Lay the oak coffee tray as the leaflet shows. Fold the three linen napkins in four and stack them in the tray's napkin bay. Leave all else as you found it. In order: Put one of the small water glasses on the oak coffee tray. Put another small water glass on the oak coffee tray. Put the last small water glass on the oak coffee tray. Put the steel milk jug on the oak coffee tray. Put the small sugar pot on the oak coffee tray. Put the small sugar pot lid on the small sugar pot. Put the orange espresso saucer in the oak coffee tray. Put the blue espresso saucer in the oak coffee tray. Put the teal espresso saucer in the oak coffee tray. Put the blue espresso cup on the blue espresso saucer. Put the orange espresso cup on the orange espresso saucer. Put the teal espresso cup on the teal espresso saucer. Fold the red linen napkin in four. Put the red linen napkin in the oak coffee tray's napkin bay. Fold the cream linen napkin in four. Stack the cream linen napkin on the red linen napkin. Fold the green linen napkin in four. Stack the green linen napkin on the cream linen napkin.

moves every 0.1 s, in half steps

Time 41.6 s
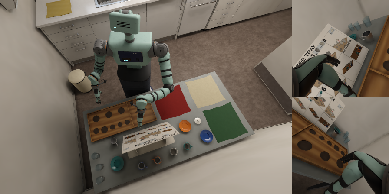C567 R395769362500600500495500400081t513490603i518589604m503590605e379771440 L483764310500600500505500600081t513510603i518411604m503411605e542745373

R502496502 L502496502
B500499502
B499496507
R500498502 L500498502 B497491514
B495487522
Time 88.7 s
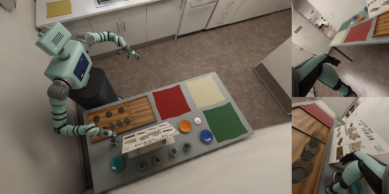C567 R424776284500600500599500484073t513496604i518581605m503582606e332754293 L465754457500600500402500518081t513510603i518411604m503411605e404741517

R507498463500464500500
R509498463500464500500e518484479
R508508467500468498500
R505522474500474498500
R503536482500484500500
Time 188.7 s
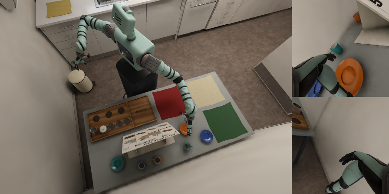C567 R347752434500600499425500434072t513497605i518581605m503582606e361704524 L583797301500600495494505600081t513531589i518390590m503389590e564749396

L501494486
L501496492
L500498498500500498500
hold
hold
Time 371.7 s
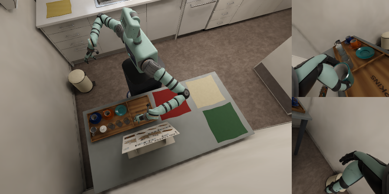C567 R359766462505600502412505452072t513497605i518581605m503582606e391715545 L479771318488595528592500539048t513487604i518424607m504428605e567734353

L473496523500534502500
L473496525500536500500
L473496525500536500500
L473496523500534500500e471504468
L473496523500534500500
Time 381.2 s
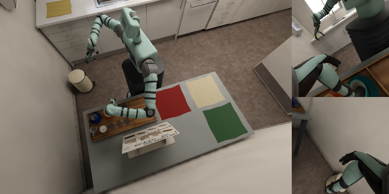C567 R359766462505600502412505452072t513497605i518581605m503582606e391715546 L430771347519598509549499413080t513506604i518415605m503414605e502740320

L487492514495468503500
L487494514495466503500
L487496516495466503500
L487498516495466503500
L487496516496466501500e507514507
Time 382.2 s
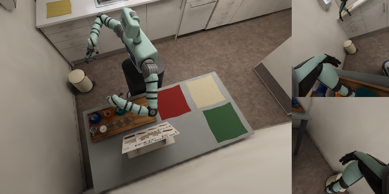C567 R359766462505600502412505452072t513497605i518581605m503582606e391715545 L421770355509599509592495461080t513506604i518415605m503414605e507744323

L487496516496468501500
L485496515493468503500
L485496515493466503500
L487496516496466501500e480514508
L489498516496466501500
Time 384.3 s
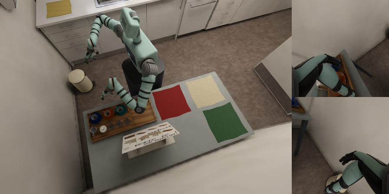C567 R359767460505600502413505451072t513497605i518581605m503582606e391715545 L410770366501600500587500549080t513506604i518415605m503414605e483751331

B491501532
B487501544
B484501555
B482501564
B480501569
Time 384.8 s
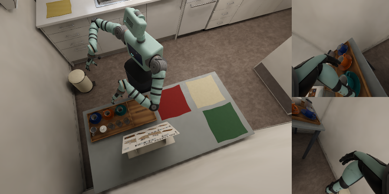C567 R367766439504600503425505434072t513497605i518581605m503582606e381714530 L436770357500600500576500566080t513506604i518415605m503414605e511751336

B478501572
B478501573
B479501572
B481501567
B483501559
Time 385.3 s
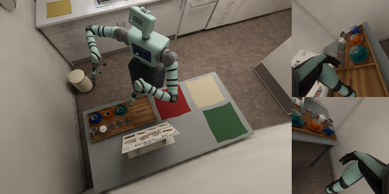C567 R383766414503600504445505417072t513497605i518581605m503582606e372715505 L471769353500600500555500583080t513506604i518415605m503414605e549751354

B486501550
B489501539
B492500526
B496500513
B499501507
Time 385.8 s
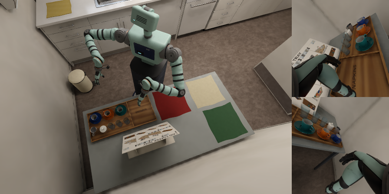C567 R391766405503600504454505411072t513497605i518581605m503582606e370715492 L485769355500600500546500589080t513506604i518415605m503414605e565751366

B499502512
B498504523
B498507534
B497509544
B496510553
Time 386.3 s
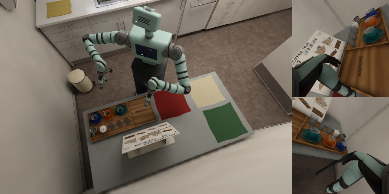C567 R402766391502600505466505406072t513497605i518581605m503582606e371715478 L502770353500600500535500594080t513506604i518415605m503414605e578751373

B495512561
B495513567
B494514572
B494514575
B494515577
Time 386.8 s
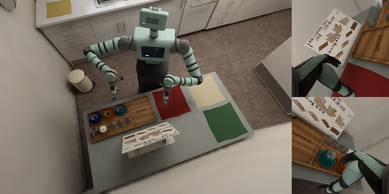C567 R433766367501600505492505400072t513497605i518581605m503582606e378715444 L539770357500600500508500600080t513506604i518415605m503414605e606751395

B494515576
B494514574
B494513570
B494512564
B495511557
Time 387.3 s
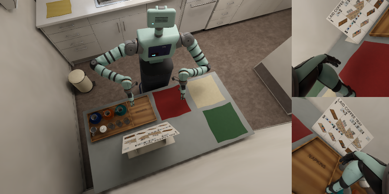C567 R468766352499600505519505402072t513497605i518581605m503582606e396715411 L574770371500600500481500598080t513506604i518415605m503414605e629751427

B496510549
B497508540
B498506529
B499503518
B500501508
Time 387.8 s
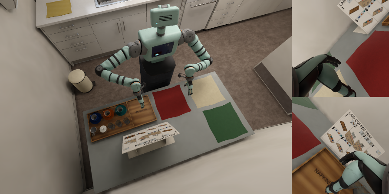C567 R485766349499600505530505405072t513497605i518581605m503582606e408715396 L588770380500600500470500595080t513506604i518415605m503414605e636751444

hold
hold
hold
hold
hold
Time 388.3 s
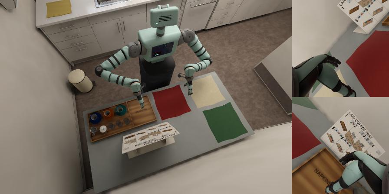C567 R485766348499600505531505405072t513497605i518581605m503582606e409715396 L587770379500600500470500595080t513506604i518415605m503414605e637751445

R513504505t500502500i500498500 L500506502t500496501i500505501m500505500
R527512507t500507501i500495501m500498500 L498514500
R543520510498500500500t500502500i500498500m500500499 L497524495t500496500i500504500
R556528515t500499500i500501500m500499500 L495532495t500495501i500502500m500499500
R566532517496500499500 L493540495t500499500m500501500
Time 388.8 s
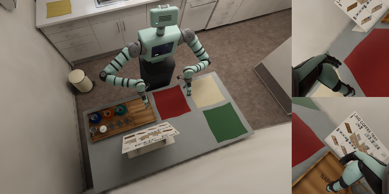C567 R496772351499600504530504405068t513499605i518579606m503581605e415724391 L586776378500600501470500595070t513501605i518420606m503418605e635753446

R572536518 L493542495t500496501i500502501m500502500
R574538520496500499500 L493544495t500492501i500506501m500505500
R574538520496502499500 L493544495498502502500t500501500i500500499m501500500
R574538518 L493544497t500497500i500502500m500501500
R570540517496500499500 L494544497t500505499i500496499m500498500
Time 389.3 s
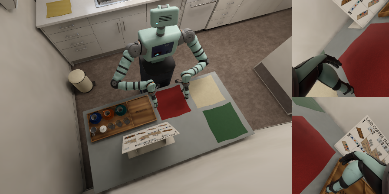C567 R516784355499600501529501404070t513498605i518580606m503580606e433742384 L584790376500600500470500596064t513498606i518422606m504420605e632758448

R558548515 L496544497
R544556513 L498542500
R528558511 L498538502
R517552509 L498532502
R509540506 L500522502
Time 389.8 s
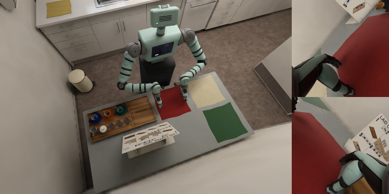C567 R526799357499600500530501404070t513498605i518580606m503580606e444753386 L584801375500600500471500596069t513501605i518420605m503419605e630761451

R506528503 L500514502
R502514502 L500506502
hold
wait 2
L500498502
R500500502 L500500502
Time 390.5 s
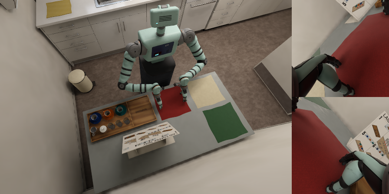C567 R526802357500600500530500404070t513498605i518580606m503580606e445755387 L584802375500600500471500596069t513501605i518420605m503419605e630761451

L500500502
L500500502
R500500502 L500500502
L500500502
L500500502
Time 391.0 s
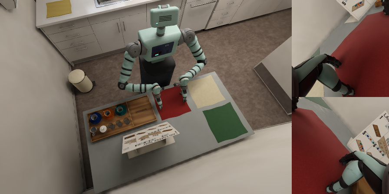C567 R526803357499600500530500404070t513498605i518580606m503580606e445755387 L584803375500600500471500596069t513501605i518420605m503419605e630761451

R500500502 L500500502
hold
R500500502 L500500502
L500500502
L500500502
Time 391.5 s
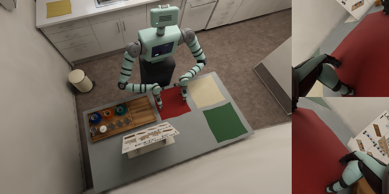C567 R526804358499600500530500404070t513498605i518580606m503580606e445756387 L584804376500600500471500596069t513501605i518420605m503419605e630761452

R500498500
hold
R500498502
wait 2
R500500502 L500500502
R500502502 L500504502
hold
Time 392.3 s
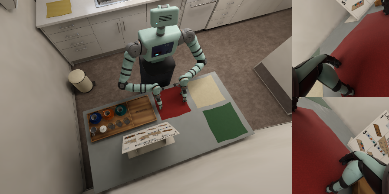C567 R526804358500600500530500404070t513498605i518580606m503581605e445756388 L584804376500600499471501596069t513501605i518420605m503419605e630761452

R500502500
R500502500
Rt500502500i500498500m500499500 Lt500501499
Rt500507501i500495501m500498500 Lm500501500
Rt500509501i500494501m500497500
R500502502t500507500i500496500
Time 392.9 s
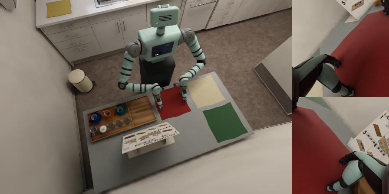C567 R526804357500600500530500404065t513501605i518577606m503580605e445756388 L584804376500600499471501596070t513502604i518420605m503419605e630762452

Rt500503500i500499500 Lm501501501
Rt500500499
Ri500499500m500498500
Rt500499500i500500499
Ri500499499 Lm500501501
Rm500498500
Rt500506500i500495500m500496500 Lt500492501i500505500m500506501
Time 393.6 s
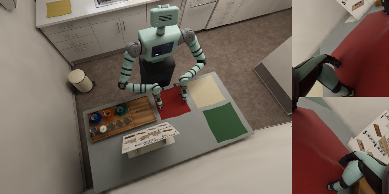C567 R526804357500600500530500404061t513503605i518575605m503577605e445756388 L584804376500600499470501596070t513502604i518420605m504419605e630762452

Rt501516499i500490500m500493500
Rt502527497i499483500m500490500 Li500505500
Rt502528495i499482498m500489499 Lt500495500i500505500m500505500
Rt502525493i500482496m500486498 Lt500496500i500505500m500505500
Rt501518494i500484496m500486498 Lt500496500i500505500m500505500
